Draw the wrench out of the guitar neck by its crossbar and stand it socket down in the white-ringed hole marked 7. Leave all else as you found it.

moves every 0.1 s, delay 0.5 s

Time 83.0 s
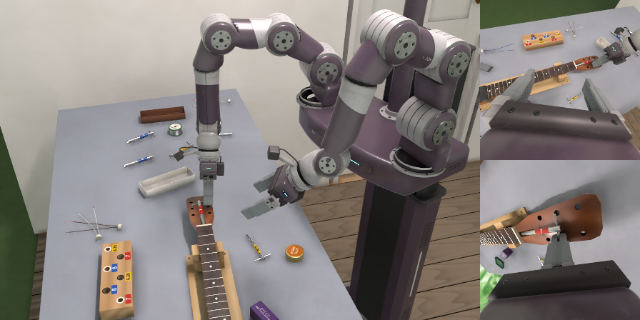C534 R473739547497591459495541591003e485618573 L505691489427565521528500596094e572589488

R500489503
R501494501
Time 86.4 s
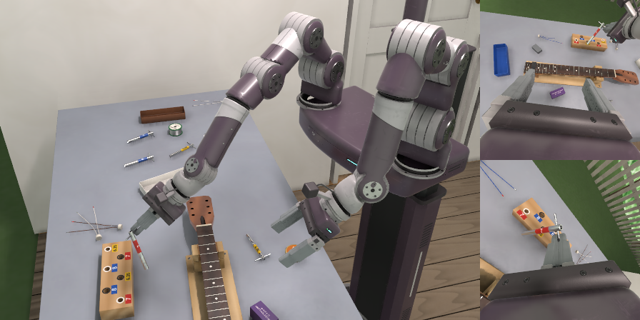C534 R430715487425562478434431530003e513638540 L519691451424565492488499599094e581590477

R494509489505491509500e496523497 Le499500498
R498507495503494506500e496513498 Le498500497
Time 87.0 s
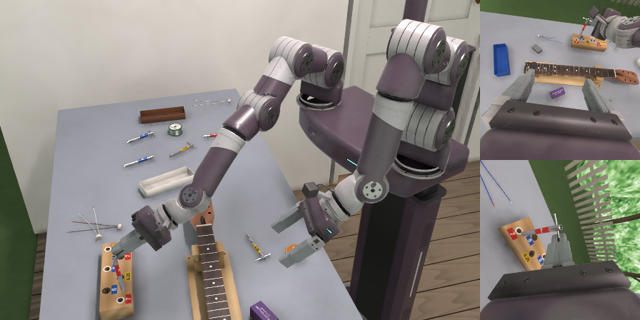C534 R422718472417546468451413503003e510656535 L519691451424565492488499599094e581589477

hold
hold
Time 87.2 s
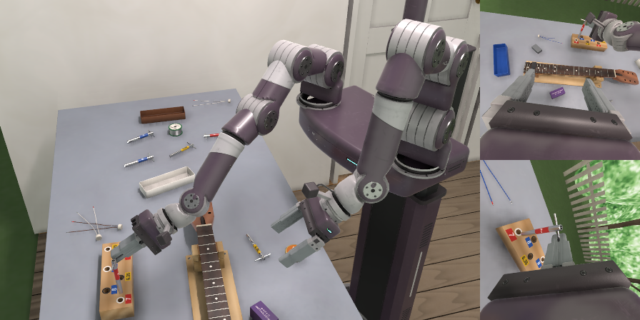C534 R422719472417544467453412501003e510656535 L519691451424565492489499599094e581589476

R500498501
L501498502
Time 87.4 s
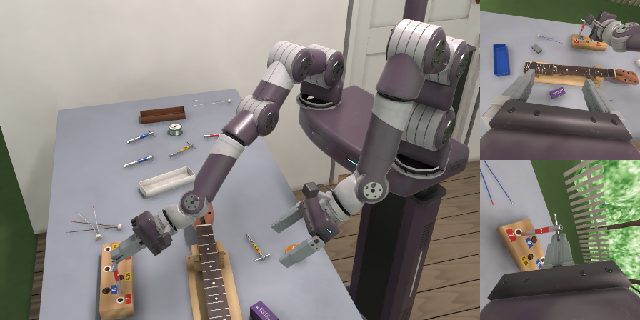C534 R422720472417544466453412501003e510658535 L520691451424565492488499599094e581589476

R500499502
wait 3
R501500500
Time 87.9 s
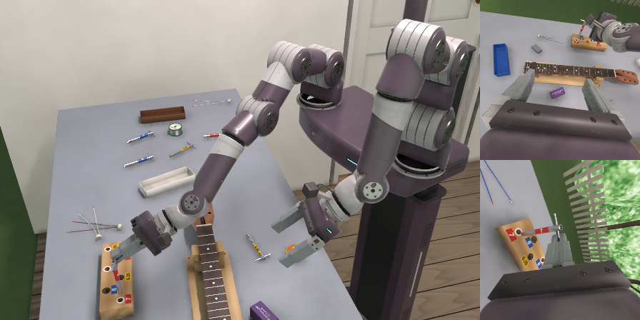C534 R422720472417544466453412501003e510657535 L519691451424565492489499599094e581589476

R501502498
R500504497e497502495
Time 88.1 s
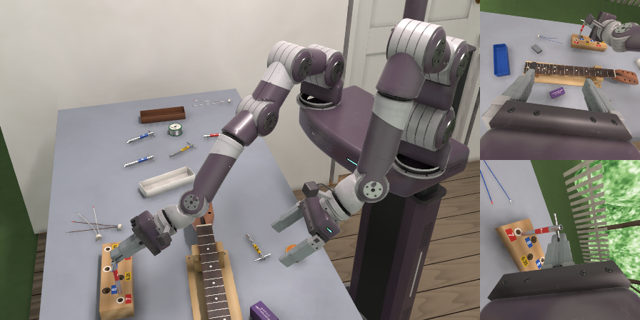C534 R422720472417544466453412501003e510658535 L520691452424565492488499599094e581589477

R500506497
R501506498
R501506500
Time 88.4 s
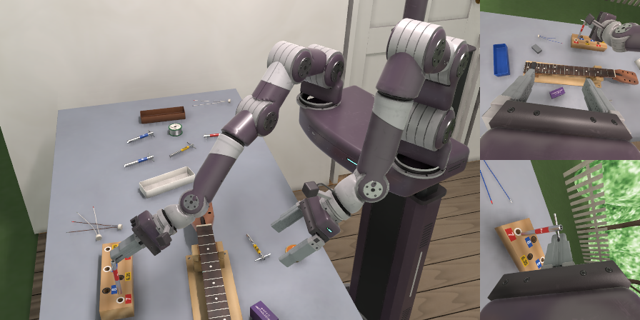C534 R422720472417544466453412501003e509658535 L520691452424565492489499599094e581589477

R501505501
R500505501
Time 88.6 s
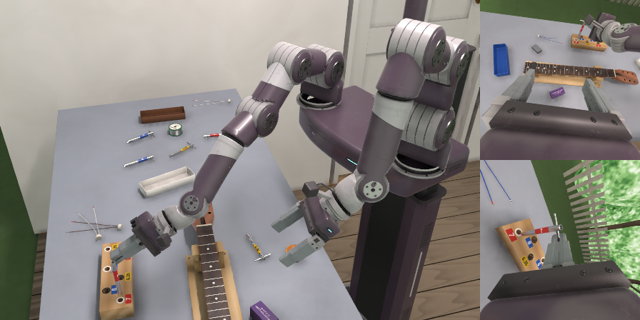C534 R422720471417544466453412501003e509658535 L520691452424565492489499599094e581589477

R500503501
R501502502
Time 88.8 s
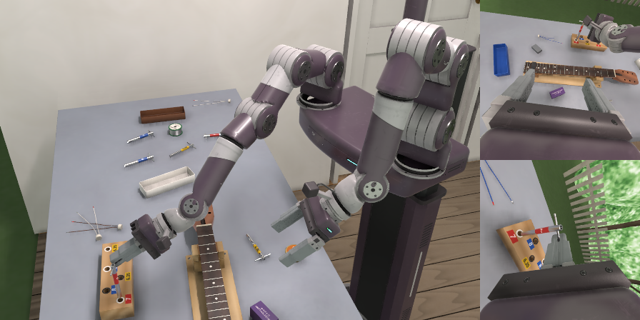C534 R421722470417544466453412501003e509660533 L520691452424565492488499599094e581589477

R501500501
hold
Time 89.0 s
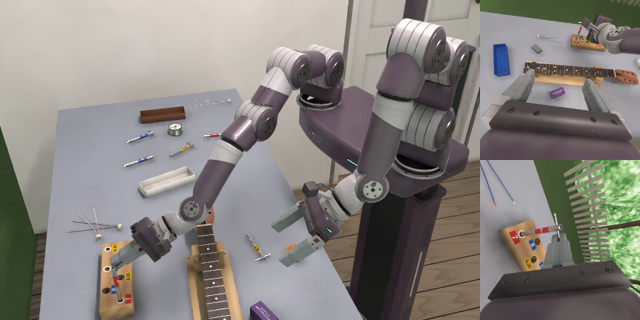C534 R421724470417544466453412501003e509661533 L520691452424565492489499599094e581589477

hold
R501501502
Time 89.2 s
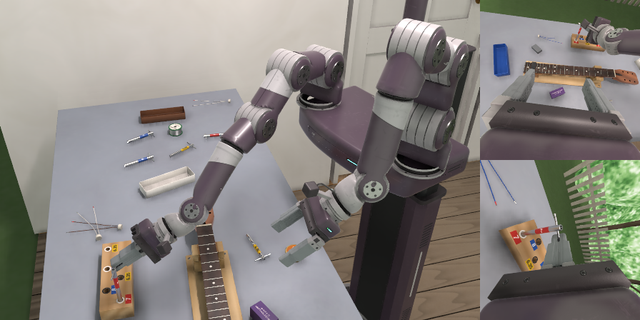C534 R421725470417544466453412501003e509662533 L520691452424565492489499599094e581589477

R501504502
R501507501
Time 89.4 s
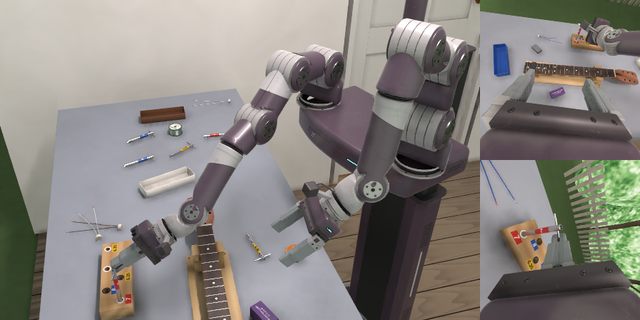C534 R421725470417544466453412501003e509662533 L520691452424565492489499599094e581589477

R500509501
R501510501
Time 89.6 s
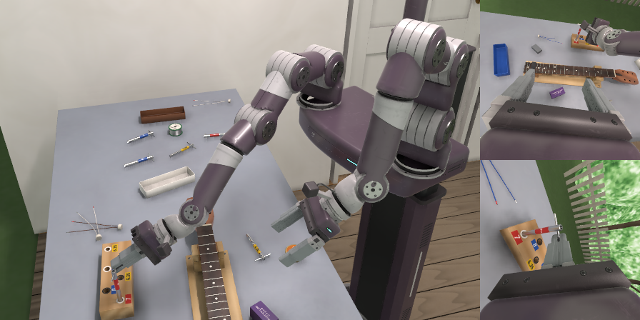C534 R421726470417544466453412501003e509663533 L520691452424565492489499599094e581589477

R501508501500499500500e497505498 Le499500498
R501504501e497500497 Le498500497
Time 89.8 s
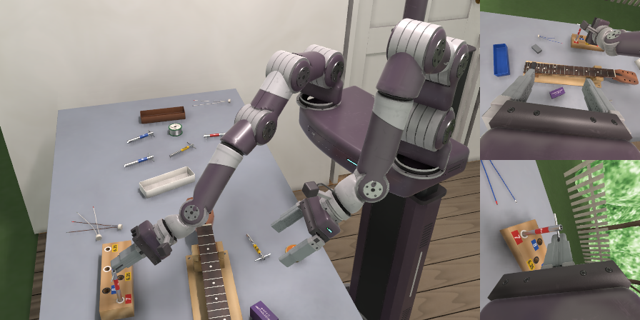C534 R421726470417544466453412501003e509663533 L520691452424565492489499599094e581589477

R501502501e497500498
R501501501
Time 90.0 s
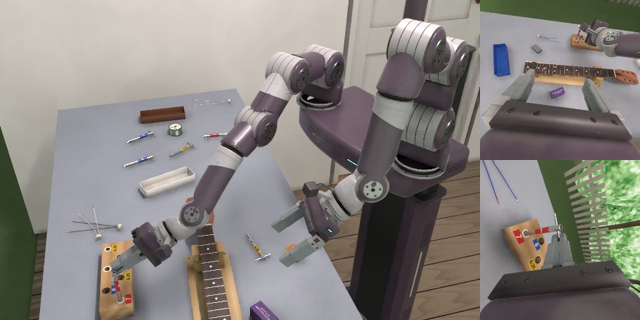C534 R421728470417544466453412501003e509665533 L520691452424565492489499599094e581589477

hold
hold
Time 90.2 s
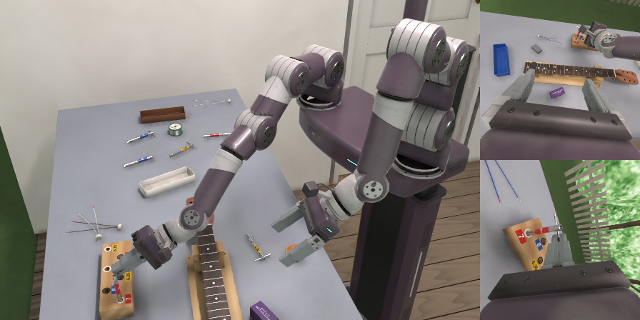C534 R421731470417544466453412501003e508667533 L520691452424565492489499599094e581589477

R501501501500500500517
hold
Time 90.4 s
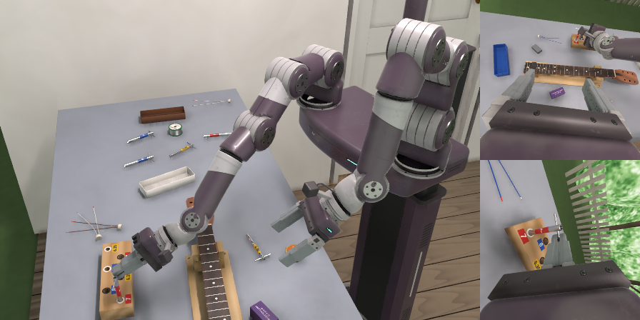C534 R421731470417544466453412501003e508667532 L520691452424565492489499599094e581589476

hold
hold
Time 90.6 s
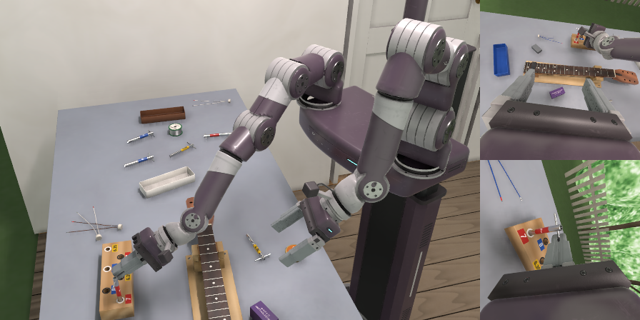C534 R421731470417544466453412501003e508667532 L520691452424565492488499599094e581589476

R501498502500500500503
R503497503
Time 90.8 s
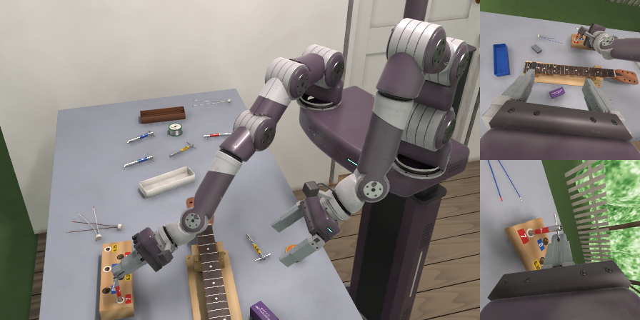C534 R421731470417544466453412501003e508667532 L520691452424565492489499599094e581589476

R506496505500500500522
R511492507
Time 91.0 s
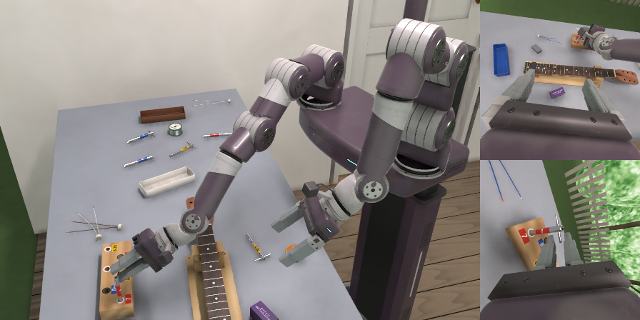C534 R421732470417544466453412501020e508667532 L519691451424565492489499599094e581589476

R516487510500500500533
R521478513
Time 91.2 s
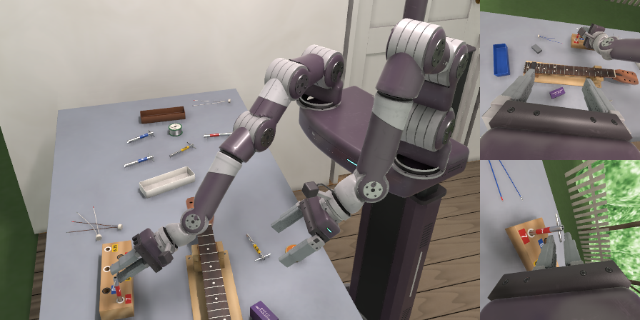C534 R421732470417544466453412501023e508667532 L520691452424565492489499599094e581589476

R524472514500500500520
R526468514
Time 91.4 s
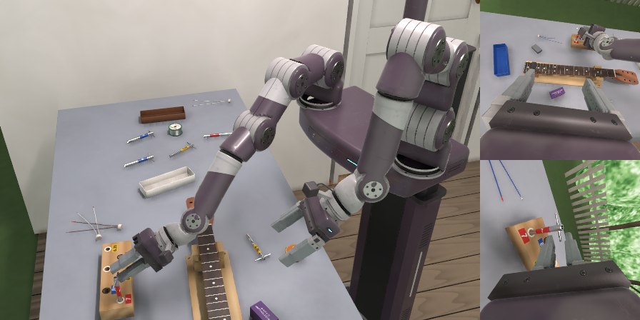C534 R422732470417544466453412501037e508666533 L520691452424565492489499599094e581589476

R524469513
R518475510
